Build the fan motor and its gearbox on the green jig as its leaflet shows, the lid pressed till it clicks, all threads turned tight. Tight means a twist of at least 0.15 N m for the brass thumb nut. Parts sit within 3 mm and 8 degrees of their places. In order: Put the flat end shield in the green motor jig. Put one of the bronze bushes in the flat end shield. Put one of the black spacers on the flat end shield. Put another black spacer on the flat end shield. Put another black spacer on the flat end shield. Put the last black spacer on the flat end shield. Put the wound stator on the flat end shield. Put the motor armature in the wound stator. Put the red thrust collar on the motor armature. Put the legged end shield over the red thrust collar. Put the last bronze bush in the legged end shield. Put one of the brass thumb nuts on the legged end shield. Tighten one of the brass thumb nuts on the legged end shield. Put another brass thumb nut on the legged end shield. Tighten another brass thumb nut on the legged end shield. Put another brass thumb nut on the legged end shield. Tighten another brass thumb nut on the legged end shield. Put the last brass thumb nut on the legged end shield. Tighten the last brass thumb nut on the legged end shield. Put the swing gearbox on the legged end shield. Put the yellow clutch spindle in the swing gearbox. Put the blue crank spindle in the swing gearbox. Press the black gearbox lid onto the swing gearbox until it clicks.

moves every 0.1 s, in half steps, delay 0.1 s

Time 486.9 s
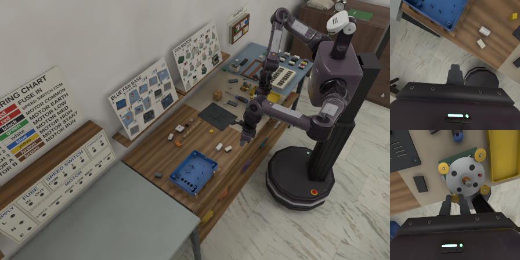C549 R585828588500600500589500546019e608714644 L540805481480598496521508597000e614730442

R501500502500610500500
R501500502500610500500
R501500502500610500500
R501500502500610500500e495524506
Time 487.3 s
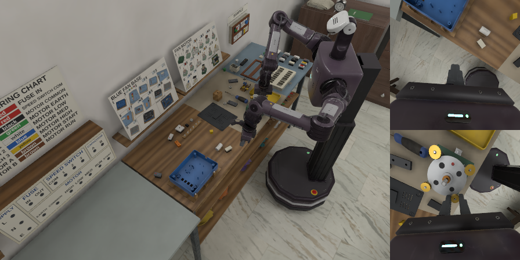C549 R585828588500600500594500465019e608721648 L540805481480598496521508597000e614730442

R501500502500610500500
R501500502500610500500
R501500502500610500500
R501500502500608500500e497516502
